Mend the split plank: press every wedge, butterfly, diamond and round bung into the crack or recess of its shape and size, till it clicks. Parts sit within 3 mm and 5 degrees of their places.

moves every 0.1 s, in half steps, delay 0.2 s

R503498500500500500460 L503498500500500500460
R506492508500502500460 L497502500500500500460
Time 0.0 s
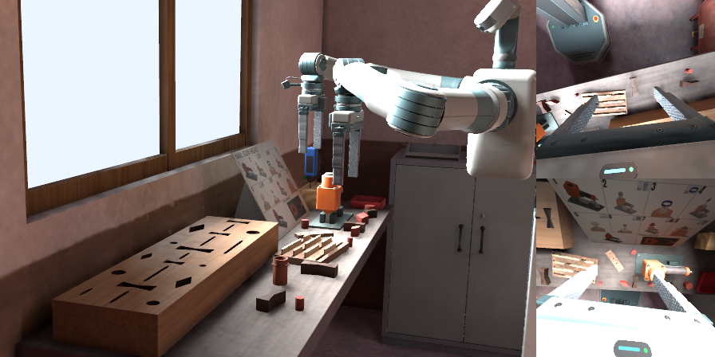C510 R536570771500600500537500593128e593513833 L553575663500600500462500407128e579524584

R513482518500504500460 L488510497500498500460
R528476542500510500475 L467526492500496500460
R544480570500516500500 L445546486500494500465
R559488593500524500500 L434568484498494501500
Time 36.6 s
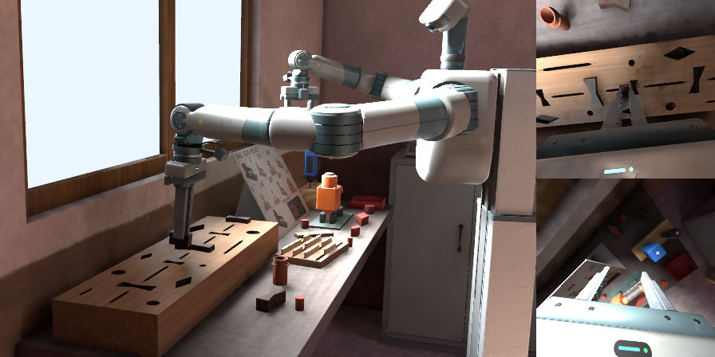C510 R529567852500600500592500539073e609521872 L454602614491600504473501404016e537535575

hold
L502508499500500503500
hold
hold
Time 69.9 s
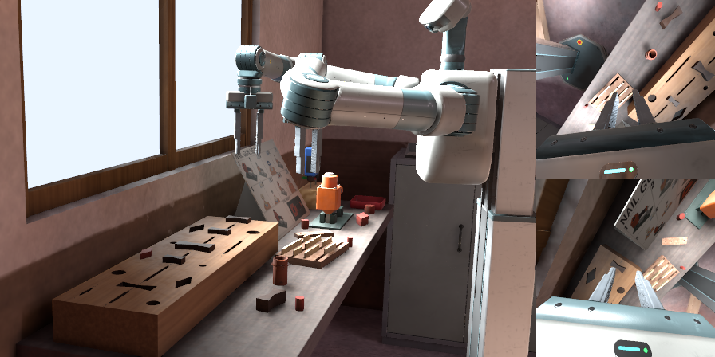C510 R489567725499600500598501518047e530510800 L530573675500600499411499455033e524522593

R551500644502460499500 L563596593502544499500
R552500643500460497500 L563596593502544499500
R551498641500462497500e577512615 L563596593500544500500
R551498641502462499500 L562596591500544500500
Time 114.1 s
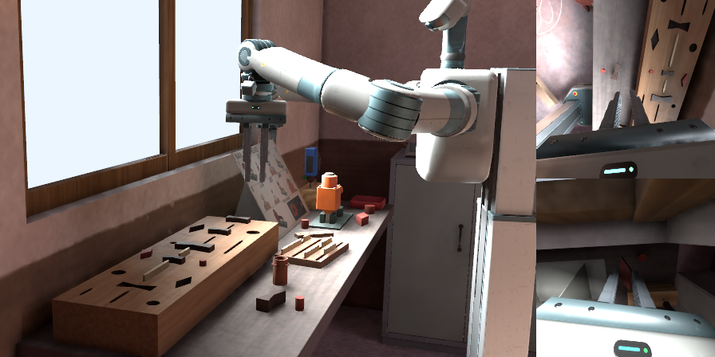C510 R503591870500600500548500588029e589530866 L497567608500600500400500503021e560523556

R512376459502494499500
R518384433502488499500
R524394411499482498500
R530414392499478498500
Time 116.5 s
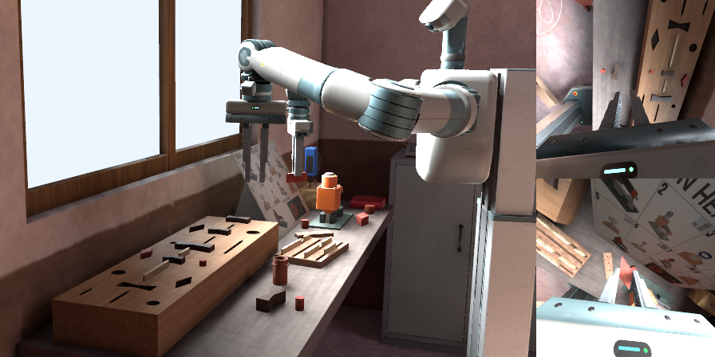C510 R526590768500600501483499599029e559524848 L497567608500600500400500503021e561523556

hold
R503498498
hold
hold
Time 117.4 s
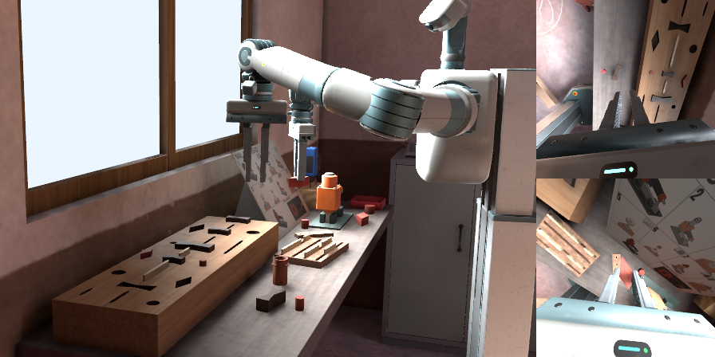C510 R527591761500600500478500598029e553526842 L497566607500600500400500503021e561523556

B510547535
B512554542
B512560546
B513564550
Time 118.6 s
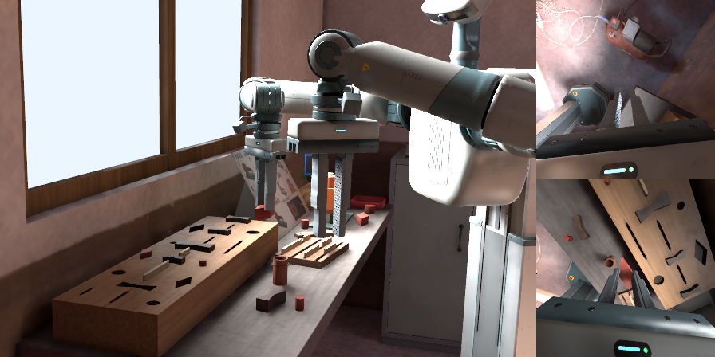C510 R502591645500600501444499583029e498526735 L530567490500600500406500466021e606523470

B505521517
hold
hold
hold
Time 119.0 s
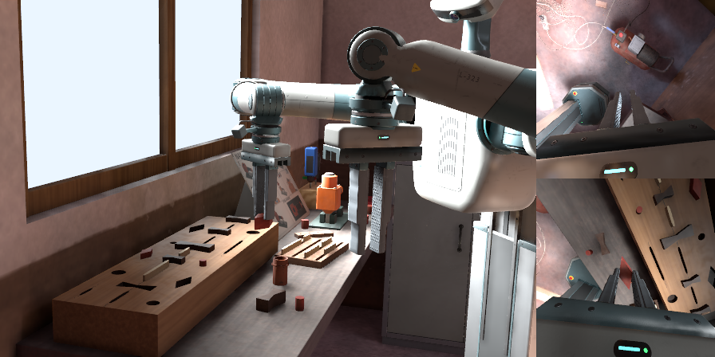C510 R502591625500600501439499579029e491526711 L540567472499600500408500460021e619522454

hold
hold
hold
hold
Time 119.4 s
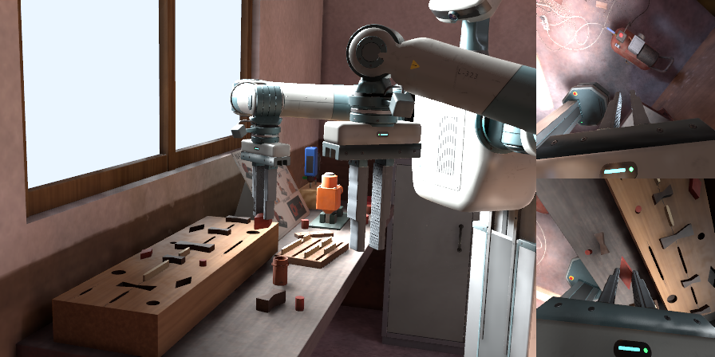C510 R502591626500600500439500579029e491526710 L540567474500600500408500460021e620523454

hold
hold
hold
hold
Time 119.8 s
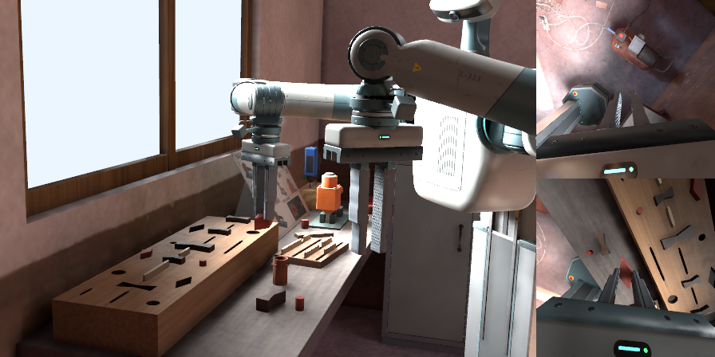C510 R502591625500600500439500579029e491526709 L540567473500600500408500460021e620523454

hold
R494498492500498500500
R482498479
R463498453500494500500
R442498428500490500500
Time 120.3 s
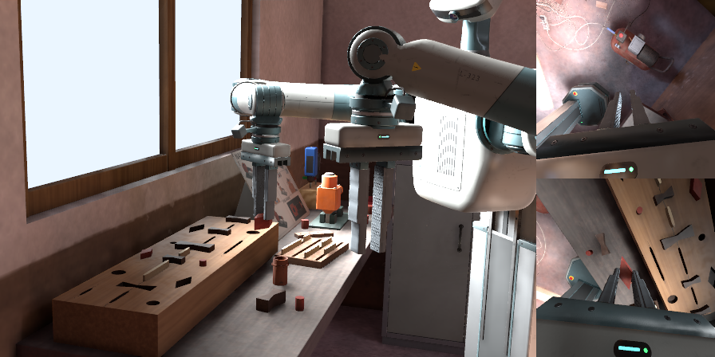C510 R502591625500600500439500579029e491526709 L540567473500600500408500460021e620523454

R427498407498486501500
R418500394498484501500
R414500389498484501500
R413500388498484501500
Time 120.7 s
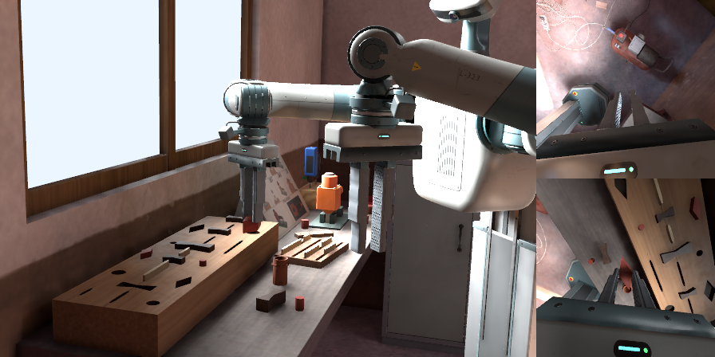C510 R494591615501600501435500576029e488526700 L540567473500600500408500460021e620523454

R412506386498484504500
R412516386498484504500e496506376
R412536391498484504500e501514380
R417554397497486502500
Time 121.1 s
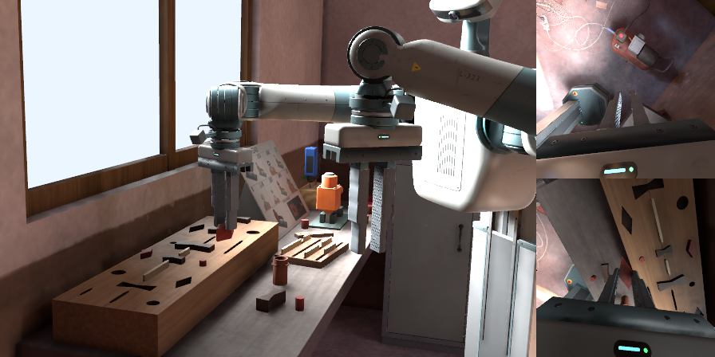C510 R479592598501600501429500570029e485527682 L540567473500600500408500460021e620523454

R431568416498488501500
R448572436
R467560462498494504500
R484544482
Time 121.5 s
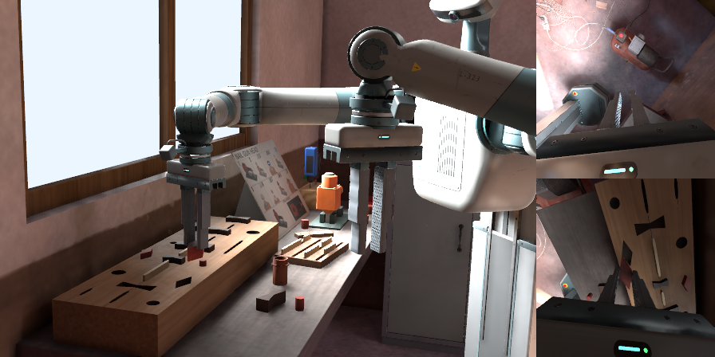C510 R466599581501600500424501564029e485530664 L540567473500600500408500460021e620523454

hold
R500510500
R501502502
hold
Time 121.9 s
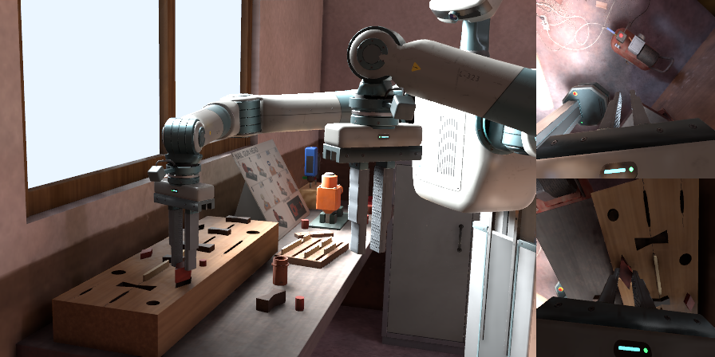C510 R462607576500600500422500562029e486534658 L540567473500600500408500460021e620523454

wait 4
R501498504
hold
R501498504
hold
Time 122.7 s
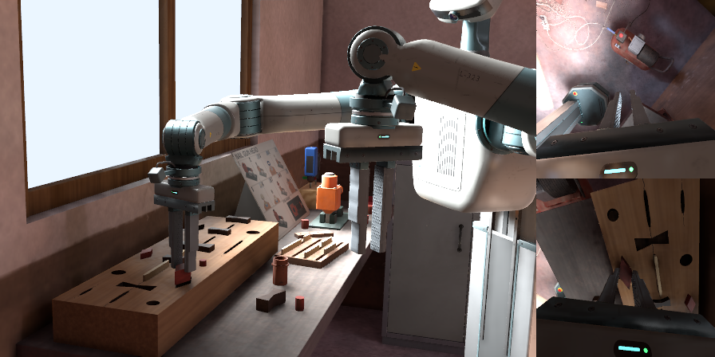C510 R462608576500600500422500562029e486535658 L540567473500600500408500460021e620523454

hold
R501502502
R503506500502500499500
R503512500
R503514500
R501518502
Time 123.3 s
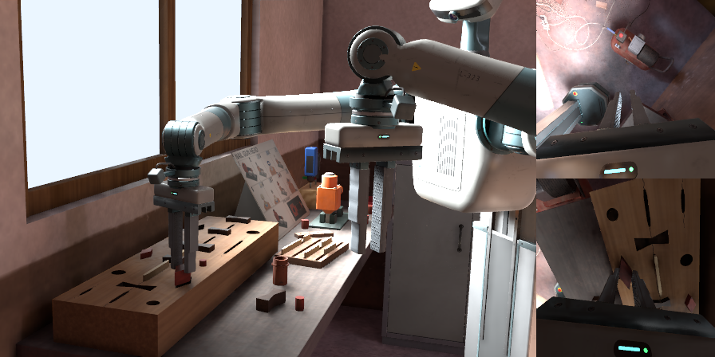C510 R462609576500600500422500562029e486535658 L540567473500600500408500460021e620523454

R501522502
R500526503
R500530503
R500530503
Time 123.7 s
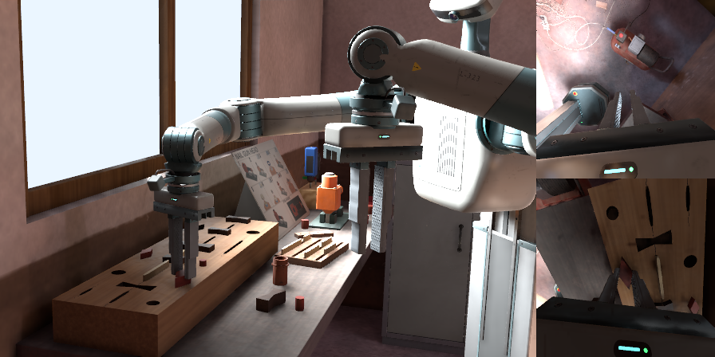C510 R462612575500600500422500562029e487537657 L540567473500600500408500460021e620523454

R500532503
R500536503
R500538503
R500522503
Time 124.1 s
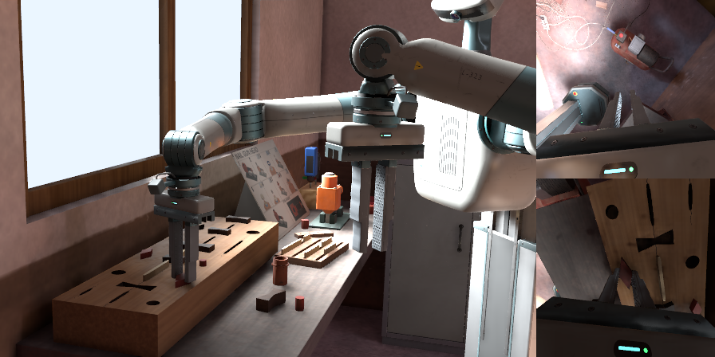C510 R462613576500600500422500562029e487538656 L540567473499600500408499460021e620522454

R500502503
R500498503
hold
hold
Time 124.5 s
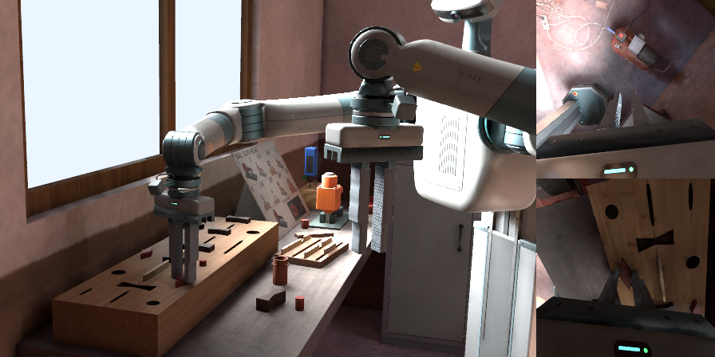C510 R462613575500600500422500562029e487538656 L540567473500600500408500460021e619523454

hold
hold
hold
R500494503
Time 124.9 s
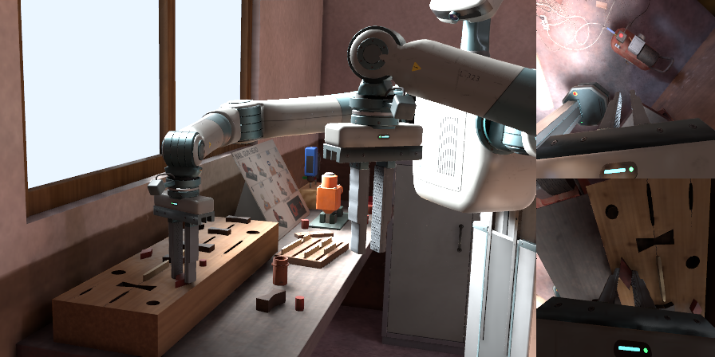C510 R462613575500600500422500562029e487538657 L540567473500600500408500460021e620523454

R500490503
hold
hold
hold
R502498503
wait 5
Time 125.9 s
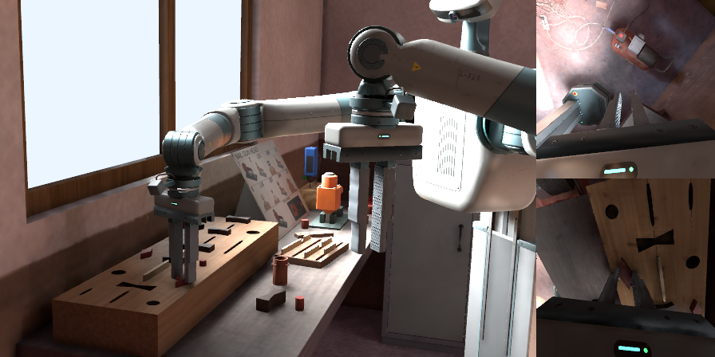C510 R462613575500600500422500562029e487538657 L540567473500600500408500460021e620523454

hold
hold
R502498503500500500510
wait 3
R501494502
R501480502
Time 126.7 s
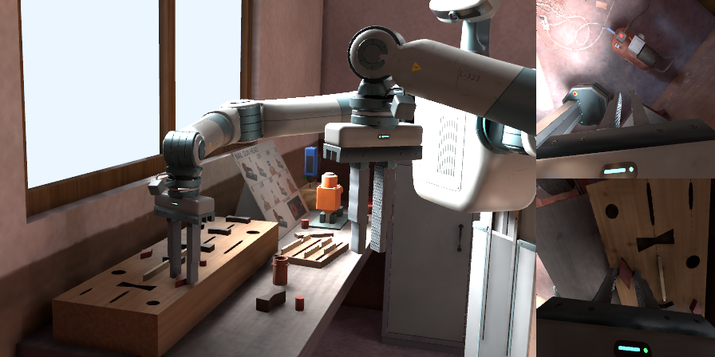C510 R462613576500600500422500562039e487538657 L540567473500600500408500460021e620523454

R501464502
R509452506500502500500
R523452511500506500500
R549464519500512500500
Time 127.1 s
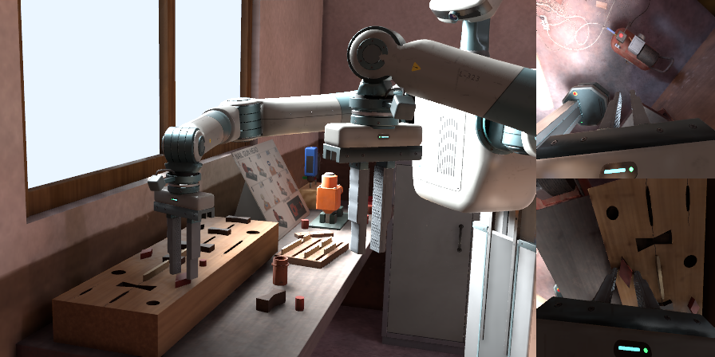C510 R462610576500600500422500562039e487537657 L540567473500600500408500460021e620523454

R576480529500518500500
R603492539500524500500
R618502545499528498500
R627516548499530498500
